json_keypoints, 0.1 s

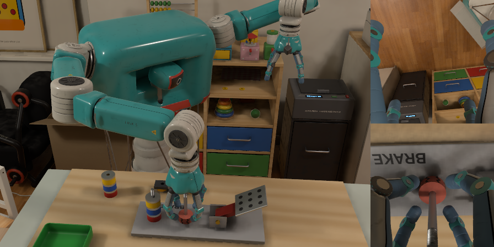R 608 -206 50, 0 0 -100, 99 12 0, 44, tips 0 -29 123, 29 0 123, 0 28 124, -29 0 123. L 353 322 182, 0 0 -100, 0 -100 0, 126, tips 0 73 123, 73 0 123, 0 -73 123, -73 0 123. Camera 1215 -562 684, -75 44 -50, 52 86 -2
{"right": {"points": [608.5, -205.8, 170.1, 576.4, -209.9, 50.2, 639.6, -202.2, 49.9], "thumb": [0.0, -28.6, 123.3], "index": [29.1, 0.0, 123.4], "middle": [0.0, 28.4, 123.6], "ring": [-28.6, 0.0, 123.3]}, "left": {"points": [353.1, 321.9, 302.0, 352.8, 248.9, 182.0, 352.9, 395.0, 182.0], "thumb": [0.0, 72.7, 123.1], "index": [72.8, 0.0, 123.1], "middle": [0.0, -72.8, 123.1], "ring": [-72.8, 0.0, 123.1]}}

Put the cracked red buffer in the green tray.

{"right": {"points": [608.3, -205.8, 157.1, 581.7, -209.2, 37.2, 634.4, -202.9, 37.1], "thumb": [0.0, -21.1, 123.3], "index": [21.1, 0.0, 123.5], "middle": [0.0, 22.9, 123.6], "ring": [-21.6, 0.0, 123.3]}, "left": {"points": [353.0, 322.1, 302.1, 352.7, 249.0, 182.1, 352.7, 395.1, 182.1]}}
